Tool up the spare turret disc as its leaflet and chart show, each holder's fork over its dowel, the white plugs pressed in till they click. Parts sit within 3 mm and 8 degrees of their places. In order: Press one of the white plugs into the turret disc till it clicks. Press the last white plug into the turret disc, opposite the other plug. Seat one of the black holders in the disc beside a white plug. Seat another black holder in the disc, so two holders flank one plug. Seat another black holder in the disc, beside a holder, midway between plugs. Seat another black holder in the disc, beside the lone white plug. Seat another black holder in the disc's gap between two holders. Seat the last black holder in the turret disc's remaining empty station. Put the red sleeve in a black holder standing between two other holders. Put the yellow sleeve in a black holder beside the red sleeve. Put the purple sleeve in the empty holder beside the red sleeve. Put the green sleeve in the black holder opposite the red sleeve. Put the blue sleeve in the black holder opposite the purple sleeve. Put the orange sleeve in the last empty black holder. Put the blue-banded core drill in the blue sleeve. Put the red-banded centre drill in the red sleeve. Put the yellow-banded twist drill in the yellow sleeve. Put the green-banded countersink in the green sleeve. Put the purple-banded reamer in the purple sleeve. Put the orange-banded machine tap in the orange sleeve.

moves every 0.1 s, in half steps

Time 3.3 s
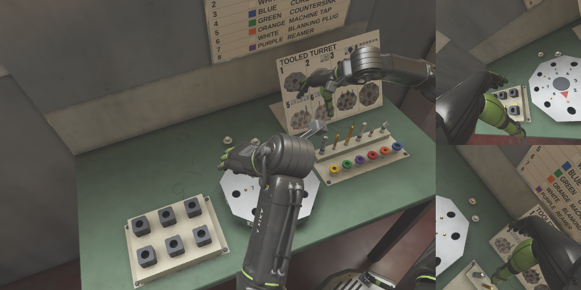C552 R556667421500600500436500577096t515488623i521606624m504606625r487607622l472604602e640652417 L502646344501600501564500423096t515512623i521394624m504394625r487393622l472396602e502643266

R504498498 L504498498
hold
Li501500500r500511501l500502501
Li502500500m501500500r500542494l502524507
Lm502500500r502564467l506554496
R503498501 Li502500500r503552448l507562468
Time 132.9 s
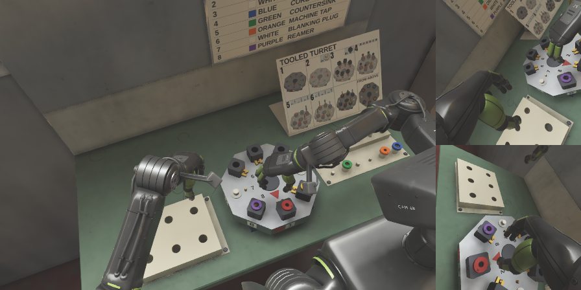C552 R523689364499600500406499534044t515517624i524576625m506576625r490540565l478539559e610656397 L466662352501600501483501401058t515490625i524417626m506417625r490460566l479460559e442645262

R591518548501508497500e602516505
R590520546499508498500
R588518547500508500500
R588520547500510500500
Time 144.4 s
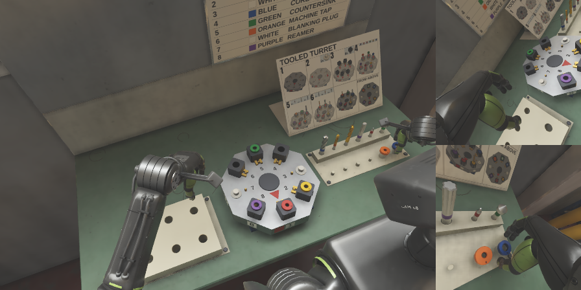C552 R634720418500600500541500591045t515517624i524576625m506577625r490540566l479539560e690655358 L467662352500600500483501401058t515490625i524417626m506417625r490460566l479460559e442645262

hold
R501498497
hold
Rt500505500i500495500m500495500
hold
Rt500505500i500495500
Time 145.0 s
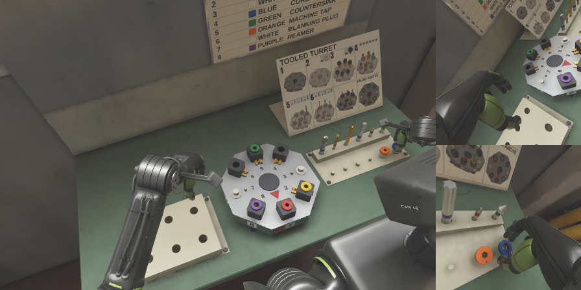C552 R634720418500600500541500591038t515520624i524573625m506573625r490540566l479539560e690656358 L467662352500600500483501401058t515490625i524417626m506417625r490460566l479460559e442645262

Rt500504500i500495500m500495500
Rt500504500i500495500m500495500
Rt500504500i500495500
Rt500504500i500495500m500495500
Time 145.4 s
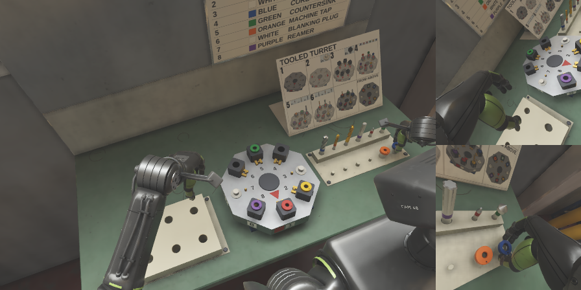C552 R634720418500600500541500591028t515525625i524567625m506568625r490540566l479539560e690656358 L467662352500600500483501401058t515490625i524417626m506417625r490460566l479460559e442645262

Rt500499500i500498500m500495500
Rt500501500m500499500
Rt500507498i499498499m500499499r500500499l500500499
Rt501512498i499496499m500498499r500500497l500500497
Rt501510498i499497499m500498499
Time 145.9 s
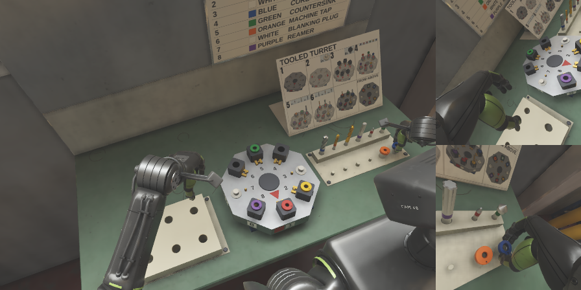C552 R634720418500600500541500591026t515526624i524566625m506567625r490540564l479539558e690656358 L467662352500600500483501401058t515490625i524417626m506417625r490460566l479460559e442645262

R501496497i500495499m500496499r500500497
R501488497r500500497l501501498
R500474500l501501498
R500454500t501509498i499495499m500496498r500500497l501501498
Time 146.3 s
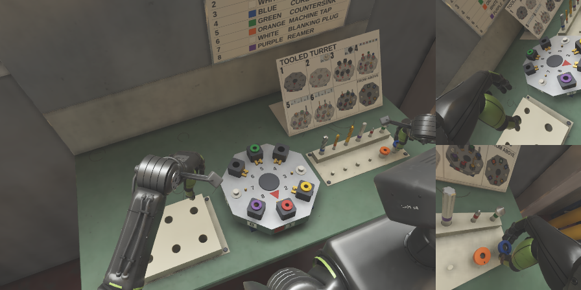C552 R634716418500600500541500591025t515526624i524566625m506566625r490540561l479540555e690655358 L467662352500600500483501401058t515490625i524417626m506417625r490460566l479460559e442645262

R496438497r500501497l500500498
R483432497t501510498i499494499m500495498l500500498
R470432496500498500500t501511497i499494498r500501497l500500498
R446438494500494500500l500501498
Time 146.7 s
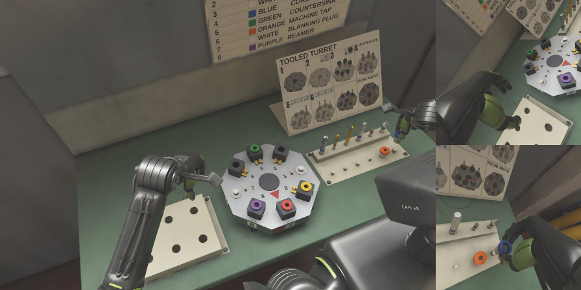C552 R629702417500600500540500591025t515526624i524566625m507566625r490541558l479540553e690654360 L467662352500600501483501401058t515490625i524417626m506417625r490460566l479460559e442645262

R429444494500490500500r500501498e463500557
R413454492500486500500l500501499e448500568
R405462489500484500500e439500573
R399470487500484500500r499502499
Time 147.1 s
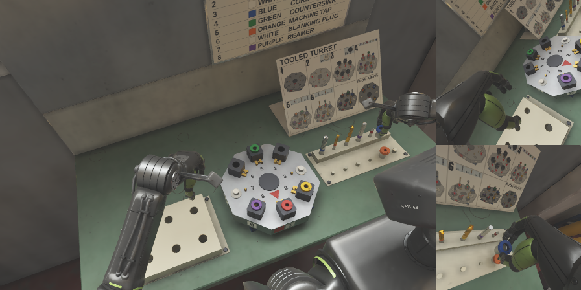C552 R609692415500600500530500595025t515526624i524566625m507566625r490542556l478542551e679654374 L467663352500600500483500401058t515490625i524417626m506417625r490460566l479460559e442645262

R399474487500484500500
R397476488501484502500
R398480490501484502500e416476557
R398480490500482500500e416452546
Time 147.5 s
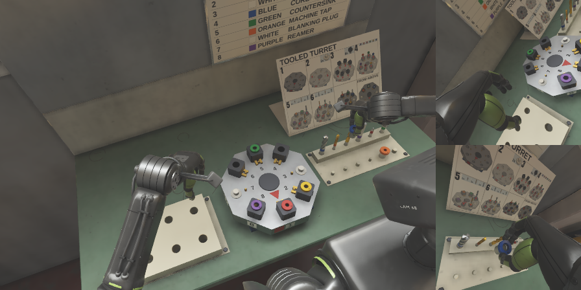C552 R586688413500600500518500598025t515526624i524566625m507566625r490543556l478542551e661652388 L466662352500600500483501401058t515490625i524417626m506417625r490460566l479460559e442645262

R399480487500482500500e412442539
R399480487499484503500e412442530
R400480489499484503500e413450523
R400480489500484500500
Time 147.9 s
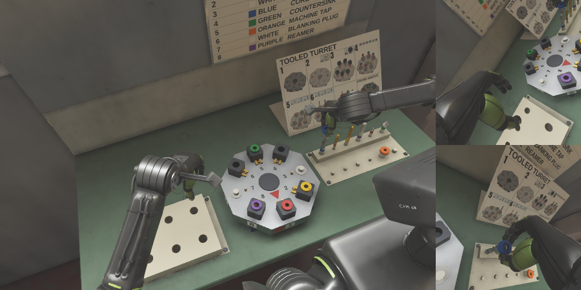C552 R563684411501600500505500600025t515526624i524566625m507566625r490543556l478542551e641640395 L466663352500600500483501401058t515490625i524417626m506417625r490460566l479460559e442645262

R400480489501484502500
R400484489501484502500
R402490488501484502500
R413502490501488502500
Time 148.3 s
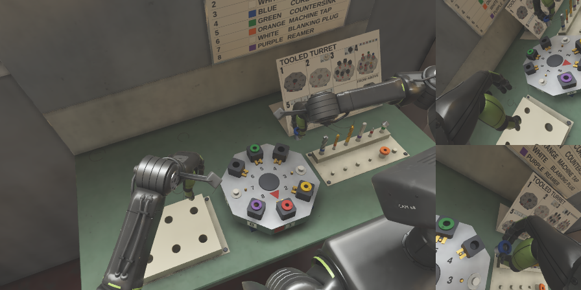C552 R541682408500600500494500600025t515526624i524566625m507566625r490543556l478542551e621637397 L466663352501600500483501401058t515490625i524417626m506417625r490460566l479460559e442645262

R428516492501492502500
R451530494
R473536495501498502500
R492530497
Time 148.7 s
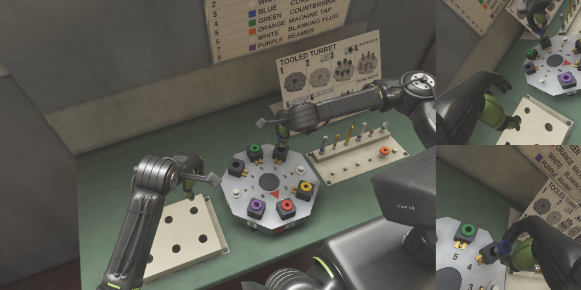C552 R531689407500600500491500600025t515526624i524566625m507566625r490543556l478542551e610640397 L466663352501600501483501401058t515490625i524417626m506417625r490460566l479460559e442645262

R502520499
R504508498
hold
hold
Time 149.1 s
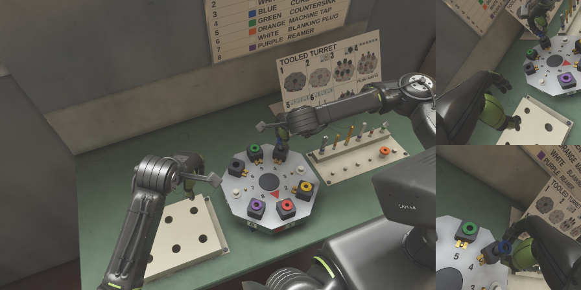C552 R531691407500600500491500600025t515526624i524566625m507566625r490543556l478542551e609642397 L466662352500600501483501401058t515490625i524417626m506417625r490460566l479460559e442645262

R503502496
R503506496
R503512496
R504518498
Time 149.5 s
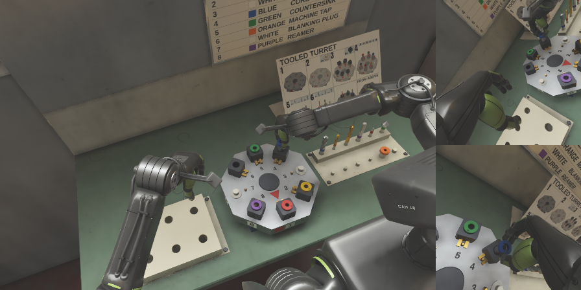C552 R531693407500600500491500600025t515526624i524566625m507566625r490543556l478542551e609643397 L466663352501600501483501401058t515490625i524417626m506417625r490460566l479460559e442645262

R504524498
R504526498
R502524499
R502518499
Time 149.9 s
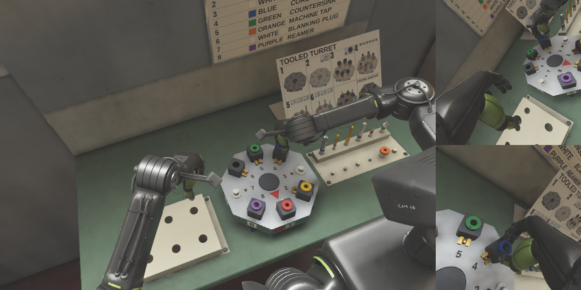C552 R531699407500600500491500600025t515526624i524566625m507566625r490543556l478542551e609646397 L466663352501600500483501401058t515490625i524417626m506417625r490460566l479460559e442645262

R504510498
R503504496
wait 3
Rt501505499i499497499m500497499
R502496499t501500500i500499500m500499500
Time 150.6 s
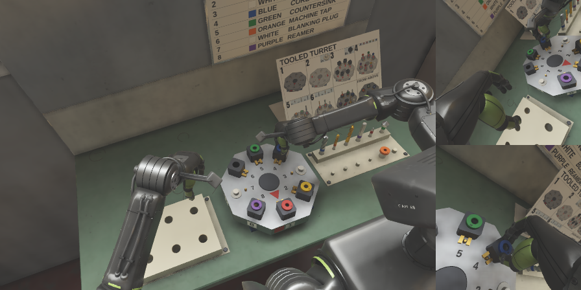C552 R531700407500600500491500600025t515526624i524566625m507567625r490543556l478542551e609647397 L466663352501600501483501401058t515490625i524417626m506417625r490460566l479460559e442645262

Rt500498500i500502500m500502500
R504494498t500496500i500504500m500504500
R504484498t500492500i500510500m500510500r500499502l500499502
R504474500m500509500r501497503l500498504
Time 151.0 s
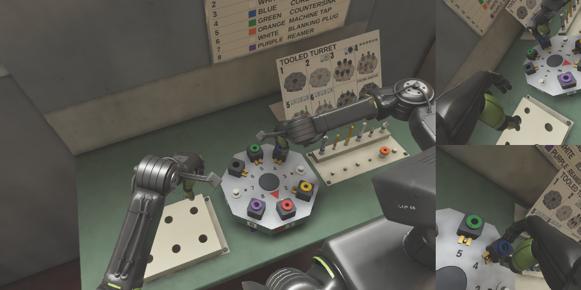C552 R531699407500600500491500600034t515522624i524571625m507571625r490543556l478542552e609646397 L466663352501600501483501401058t515490625i524417626m506417625r490460566l479460559e442645262

R513462500t500495500m500506500r500499505l500499503
R527454501i500501500m500501500r500499503l501498503
R552458502r500501505l501498503
R580472502r500499505l501499503
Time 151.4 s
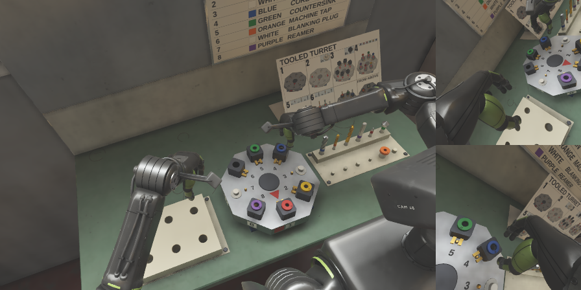C552 R536690408500600500491500600044t515517624i524576625m507577625r490541561l478539556e615641398 L466663352501600501483501401058t515490625i524417626m506417625r490460566l479460559e442645262

R599484504r500499505
R609494507r500500502l501500502
R611498506r500500501l500500502
R610500504
